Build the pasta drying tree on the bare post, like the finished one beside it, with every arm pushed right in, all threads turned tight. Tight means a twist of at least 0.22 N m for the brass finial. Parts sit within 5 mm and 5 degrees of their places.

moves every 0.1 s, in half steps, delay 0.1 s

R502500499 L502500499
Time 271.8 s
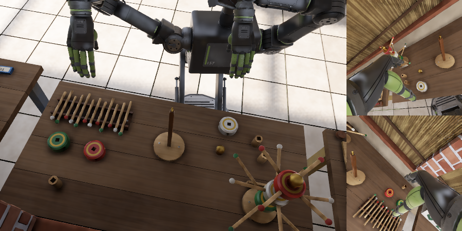C559 R445657391500600501503501400096t515488623i521606624m504606625r487607622l472604602e443658470 L560665404500600500497500600096t515512623i521394624m504394625r487393622l472396602e635629432

R502496499 L502496499
R502486499e500486500 L503488501e500486500
R504472500e498472501 L503474501e502470499
R504460500e498460501 L502462499e502460499
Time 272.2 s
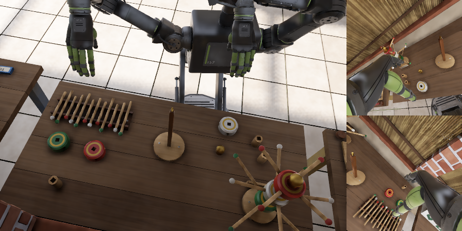C559 R445654391500600501503501400096t515488623i521606624m504606625r487607622l472604602e443657470 L560662404501600500497500600096t515512623i521394624m504394625r487393622l472396602e635628432

R502452499e502454499 L502454499e500458500
R502446499e505448498 L502448499e499456503
R503452501e504452498 L503452501e499458503
R503458501e500458500 L504458500e500460500
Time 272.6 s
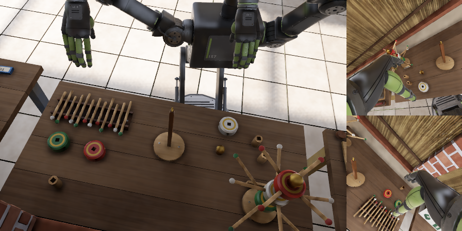C559 R445643391500600501503501400096t515488623i521606624m504606625r487607622l472604602e444647470 L560652404500600500497500600096t515512623i521394624m504394625r487393622l472396602e635619432

R502460499e500462500 L503462501e500460500
R502460499e500460500 L502462499e500460500
R502460499e500460500 L502462499e500460500
R503462501e498462501 L504462498e502460499
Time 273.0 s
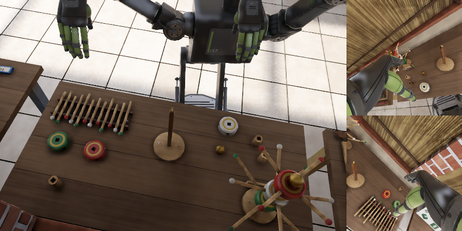C559 R445634391500600501503501400096t515488623i521606624m504606625r487607622l472604602e444638470 L560643404500600500497500600096t515512623i521394624m504394625r487393622l472396602e635610432

R504462500e498462501 L503462501e502460499
R504460500e500460500 L503460501e500460500
R502460499e500460500 L503460501e500460500
R502464499e498464501 L503466501e502460499
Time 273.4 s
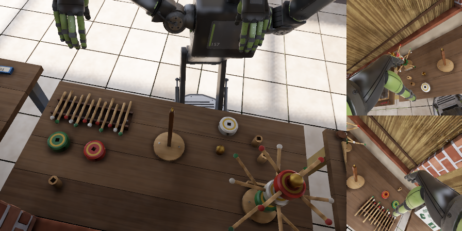C559 R445626391500600501503501400096t515488623i521606624m504606625r487607622l472604602e444629470 L560634404500600500497500600096t515512623i521394624m504394625r487393622l472396602e635601432

R503474501e492472501 L502476499e503462497
R503488501 L504488498e504478498
hold
hold
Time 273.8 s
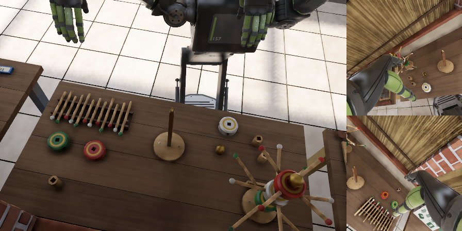C559 R445621391500600501503501400096t515488623i521606624m504606625r487607622l472604602e443623470 L560629404501600500497500600096t515512623i521394624m504394625r487393622l472396602e635593432

hold
hold
hold
B500496500
B502488499
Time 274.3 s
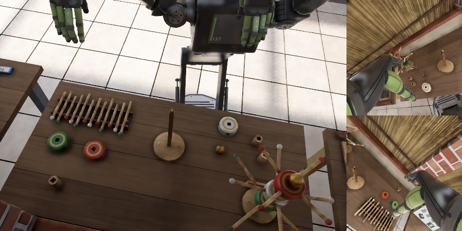C559 R445621391500600501503501400096t515488623i521606624m504606625r487607622l472604602e443623470 L560629404500600500497500600096t515512623i521394624m504394625r487393622l472396602e635593432

B503477497
B504467495
B505459495
B506454494
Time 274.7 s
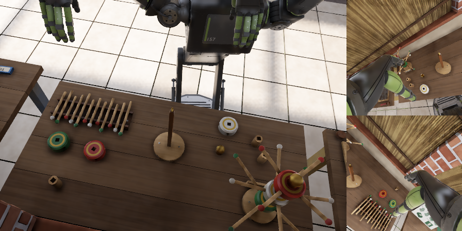C559 R437621391500600501502501400096t515488623i521606624m504606625r487607622l472604602e434623470 L552629403500600500498500600096t515512623i521394624m504394625r487393622l472396602e626593430

L500500500 B506450494
B506450494
B506452494
B505456494
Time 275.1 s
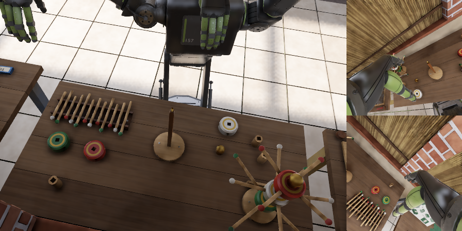C559 R413621390500600501500501400096t515488623i521606624m504606625r487607622l472604602e413623469 L528629400500600500500500600096t515512623i521394624m504394625r487393622l472396602e604593426

B505461495
B504470496
B502480498
B501490499
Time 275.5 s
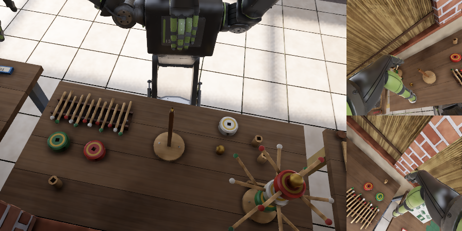C559 R393622390501600501498501400096t515488623i521606624m504606625r487607622l472604602e395623469 L509629398501600500501500600096t515512623i521394624m504394625r487393622l472396602e586593423

hold
hold
hold
hold
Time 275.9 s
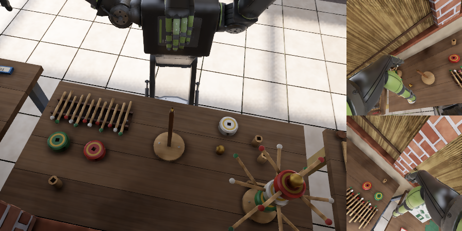C559 R392621390500600501498501400096t515488623i521606624m504606625r487607622l472604602e393623469 L507629398500600500501500600096t515512623i521394624m504394625r487393622l472396602e584593422

hold
hold
R504498500
hold
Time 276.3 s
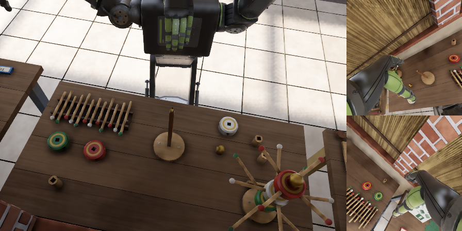C559 R391621390501600501498501400096t515488623i521606624m504606625r487607622l472604602e393623469 L507629398501600500502500600096t515512623i521394624m504394625r487393622l472396602e583593422

hold
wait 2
Li501500500r500513502l500503502
Li502500500m501500500r500540494l502524507
Li502500500m502500500r502561468l506556494
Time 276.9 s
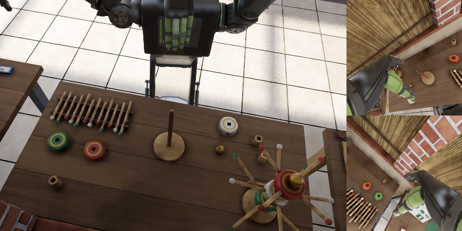C559 R391621390500600501498501400096t515488623i521606624m504606625r487607622l472604602e393623469 L507629398500600500502500600096t515512623i521394624m504394625r487396622l472396603e583593422

Lr503551450l507561465
Lr502524453l504538454
Lr501504474l501509465
Lr500500491l500500488
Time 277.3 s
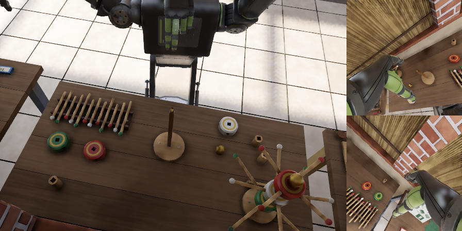C559 R391621390500600501498501400096t515488623i521606624m504606625r487607622l472604602e393623469 L507629398500600500501500600096t515512623i523394624m506394625r490460576l479463575e583593422

Ll501500498
Lr500500499l501500498
L503502501503500503500l500499497
L503506501507500506500l500499497
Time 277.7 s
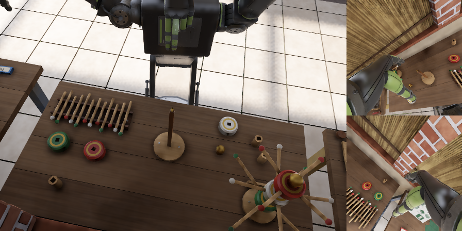C559 R391621390500600501498501400096t515488623i521606624m504606625r487607622l472604602e393623469 L507629398500600501502499600096t515512623i523394624m506394625r490460566l479462562e583593422

L504510500510500508500
L506512499515498513500
L507512501519498518500e526514486
L506514504524498520500e530518484
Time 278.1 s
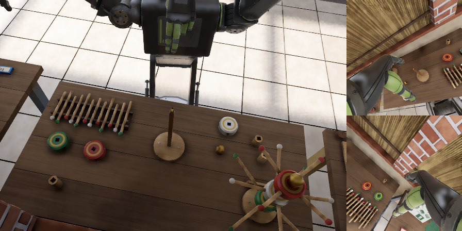C559 R391621390500600501498501400096t515488623i521606624m504606625r487607622l472604602e393623469 L507631398492599510501490599096t515512623i523394624m506394625r490460566l478461559e586595420

L507516506528498522500e534524478
L507516506532496527500e540532473
L507514506536494532500e545536473
L507512506542492534500e547540474
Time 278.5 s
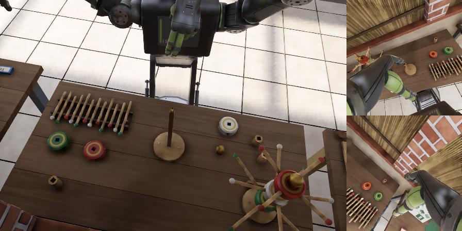C559 R391621390500600501498501400096t515488623i521606624m504606625r487607622l472604602e393623469 L507634400474591532503468595096t515512623i523394624m506394625r490460566l478461559e594601415

L510508507544490535500e550546475
L513504505551486539500e555554477
L514498502554482541500e559560480
L518492496558480542500e561566483
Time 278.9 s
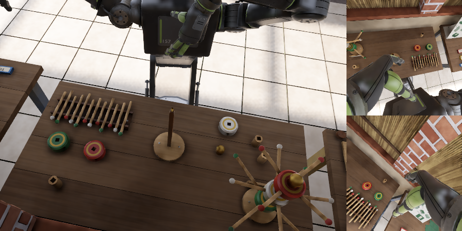C559 R391621390501600501498501400096t515488623i521606624m504606625r487607622l472604602e393623469 L508634402448564557508437578096t515512623i523394624m506394625r490460566l478461559e605611409

L522486490562478544500e564572491
L528480480567474546500e565576499
L537478470572470546500
L545478455576466547500
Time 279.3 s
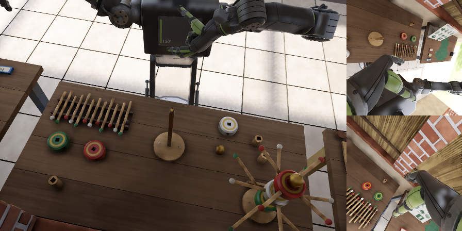C559 R392621389501600501498501400096t515488623i521606624m504606625r487607622l472604602e393623469 L512628399423510563522412542096t515512623i523394624m506394625r490460566l478461559e619626407

L555480442578464546500
L569486429582460546500
L581500417587456546500
L596518406591454546500
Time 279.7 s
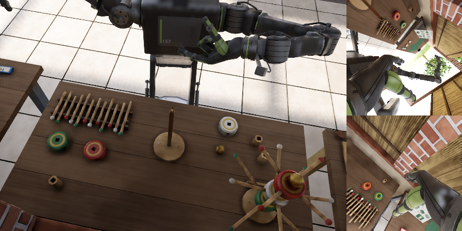C559 R392621389501600501498501400096t515488623i521606624m504606625r487607622l472604602e393623469 L524622384416452526548413495096t515512623i523394624m506394625r490460566l478461559e633645413

L611536401593452545500
L625558399597450544500
L637580405600448545500
L635594421592448544500
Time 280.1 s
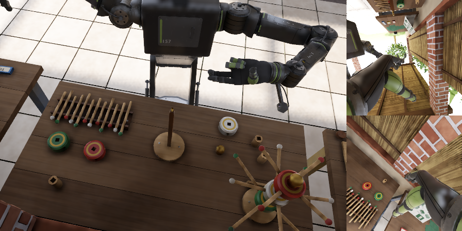C559 R392621390500600501498501400096t515488623i521606624m504606625r487607622l472604602e393623469 L550631358441435452581451467096t515512623i523394624m506394625r490460566l478461559e644660429

L627598436586450540500
L608588448576454536500
L587572458565460532500
Re499500498 L562554467554466528500e502508519
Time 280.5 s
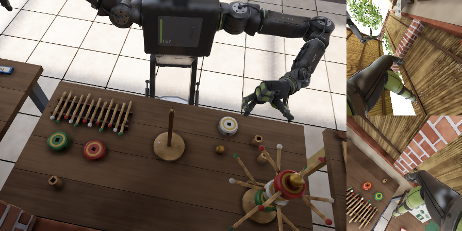C559 R392621390500600501498501400096t515488623i521606624m504606625r487607622l472604602e393623469 L577652342482471406598495483096t515512623i523394624m506394625r490460566l478461559e649663446

L540534473547470525500e499510503
L528526474543474522500e497512493
Re500500500 L518520481538480520500e499518487
L518520487534482522500e495522489
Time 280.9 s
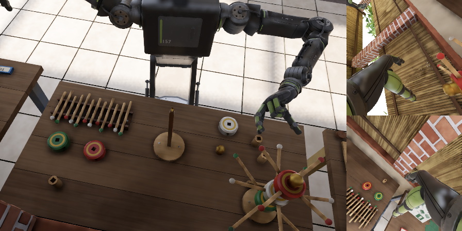C559 R392621390500600501498501400096t515488623i521606624m504606625r487607622l472604602e393623468 L586661336504504400599514505096t515512623i523394624m506394625r490460566l478461559e649665448

L519526494536484521500e496520491
L520526500537484523500e498520495
L520528506538484525500e500520500
L523530512537484529500e500520504
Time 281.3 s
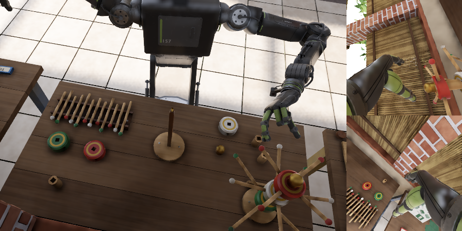C559 R392621390500600501498501400096t515488623i521606624m504606625r487607622l472604602e393623468 L591668335513534407594527523096t515512623i523394624m506394625r490460566l478461559e649670446

L527528516538484531500e498522505
L530526517537482534500e497520508
L531526521538480535500e498520510
L532522523536480536500e500516513
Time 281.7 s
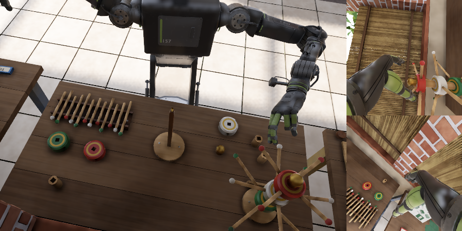C559 R392621390500600501498501400096t515488623i521606624m504606625r487607622l472604602e393623468 L597675339512562423581539544096t515512623i523394624m506394625r490460566l478461559e648674447

L532520527535478539500e500512515
L533516529534478537500e500508515
L531516530534478535500e501508517
L528512531531480534500e499508518
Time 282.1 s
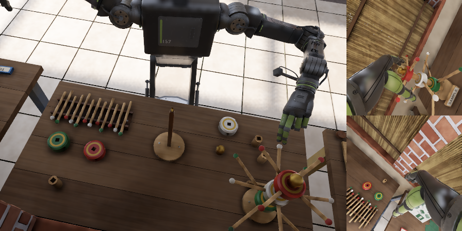C559 R392621390500600501498501400096t515488623i521606624m504606625r487607622l472604602e393623468 L603680345501583444560544567096t515512623i523394624m506394625r490460566l478461559e648677450

L527512534530480532500e499506518
L527508536529480531500e500504520
L523506536528482529500e501504522
L522504534528482527500e500498515
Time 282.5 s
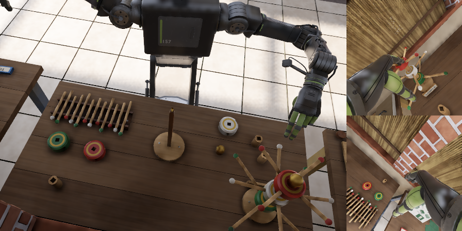C559 R392621390500600501498501400096t515488623i521606624m504606625r487607622l472604602e393623468 L609683354486592464539539584096t515512623i523394624m506394625r490460566l478461559e648679455

L522502534527482525500e500498515
L520500535524484524500e500498520
L518500534522484523500e500496520
L515498533521486521500e500494515
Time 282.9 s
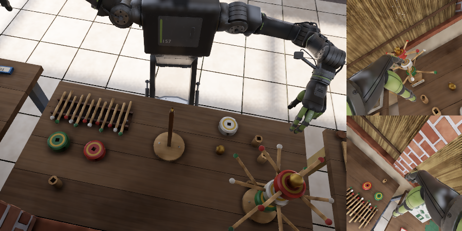C559 R392621390500600501498501400096t515488623i521606624m504606625r487607622l472604602e393623468 L613683362471593479521527594096t515512623i523394624m506394625r490460566l478461559e648680459

L513496529519488518500e500498515
L512496527518488516500e500496515
L512496527517488514500e500496515
L510494526515490513500e500496509
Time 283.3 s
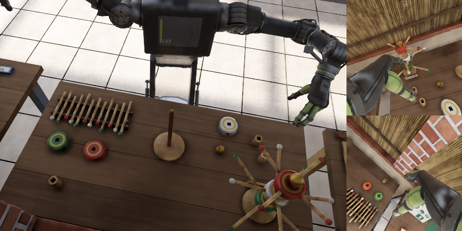C559 R392621390500600501498501400096t515488623i521606624m504606625r487607622l472604602e393623468 L615682369460591489508515599096t515512623i523394624m506394625r490460566l478461559e648679463

L508494523514492511500e501496511
L508496518512492512500e501494511
L507496516510492508500e500496509
L505496515510494507500e500498504
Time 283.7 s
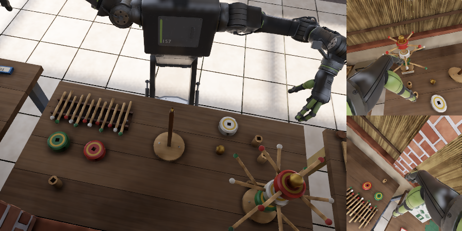C559 R392621390500600501498501400096t515488623i521606624m504606625r487607622l472604602e393623468 L617681374452588495500506600096t515512623i523394624m506394625r490460566l478461559e648679465

L503496512507496506500e500500504
L504498509504498505500e500498504
L502498505503498503500
hold
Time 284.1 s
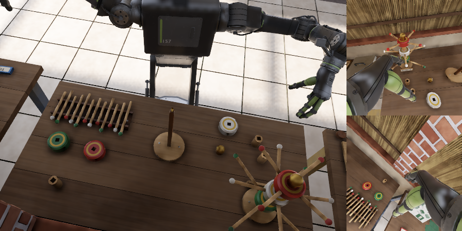C559 R392621390500600501498501400096t515488623i521606624m504606625r487607622l472604602e393623468 L618680376449586498497501600096t515512623i523394624m506394625r490460566l478461559e648678466

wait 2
Rr500499500
Ri501500500m501500500r500480501l501492504
Ri502500500m502500500r501448487l503463506
Ri502500500r502437457l507439486
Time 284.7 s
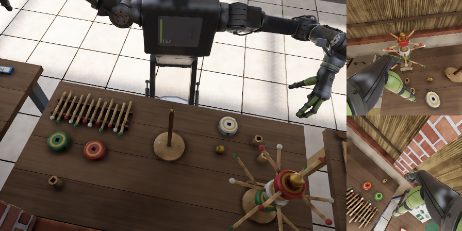C559 R392621390500600501498501400096t515488623i521606624m504606625r487601622l472603603e393623468 L618680377449586498497500600096t515512623i523394624m506394625r490460566l478461559e648678466

Rr502458447l506447460
Rr502486461l505473456
Rr501499487l501496474
Rr500500498l500500491
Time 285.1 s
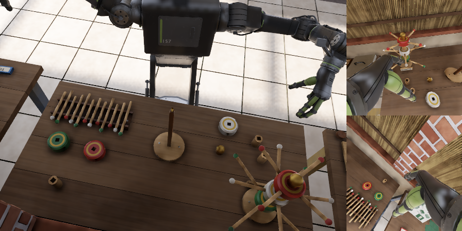C559 R392621390500600501498501400096t515488623i523606624m506606625r490540571l479538572e393623468 L618680377449586498497500600096t515512623i523394624m506394625r490460566l478461559e648678466

R500502500r500500498 L501502502t500495501i500508501m500506500
R498512496501498497500r500501497l500500498 L501510502t500488501i500515501m500512500
R495526489499498494500r500500498l500500498 L500524500t500488501i501514501m500512500
R489554476500496487500r500500498 L497552499t500487500i501511500m500512500
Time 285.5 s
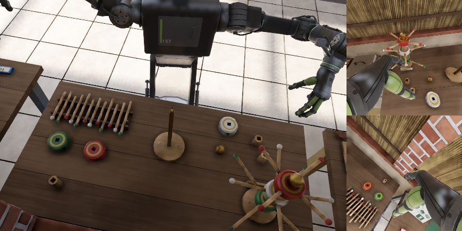C559 R392622389501600501499501400096t515488623i523606624m506606625r490540568l479538563e392624468 L618681377449586498497500600090t515507624i523403626m506400625r490460566l478461559e648679467

R484584465500492480500r500500499l500500498 L498576501t500488500i500510500m500512500
R479606459500488476500 L498594501t500494500i500504500m500510500e488528532
R476616458501486473500 L498604501t500494500i500504500m500505500e488524532
R475620461503488472500 L499610503t500495500e487524525
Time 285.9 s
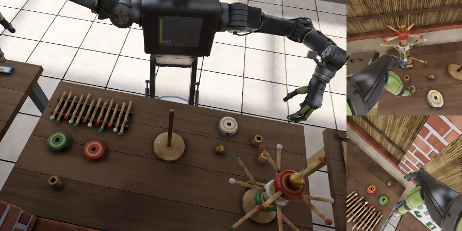C559 R389639383515599501504501400096t515488623i523606624m506606625r490540566l478539560e386638464 L618696377449586498497500600061t515492624i524416626m506415625r490460566l478461559e646684472

R477622464504488474500 L501610502500500500500t501482499i499509500m500507499r500500498l501500498e488524521
R477624469503488479500 L501610502t500494500i500503500m500504500r500500499l501500500e489520514
R479624474503488483500 L501606502t500503500i500499500m501500500r500500501e491518509
R482628480502490486500 L501600502500500500500l500500501e493518503
